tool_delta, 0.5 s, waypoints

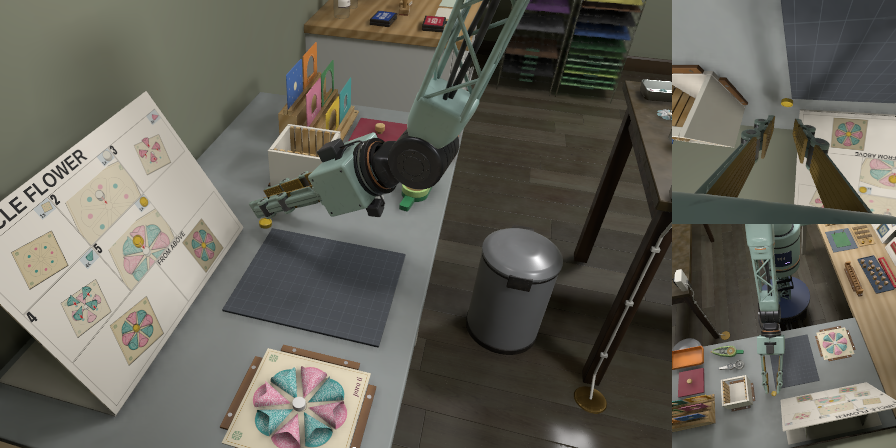R -119 602 830, -74 55 39, -46 0 -89, 38. Camera 666, 0 62 78, 100 -1 0

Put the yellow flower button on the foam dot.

R526500524500500500484
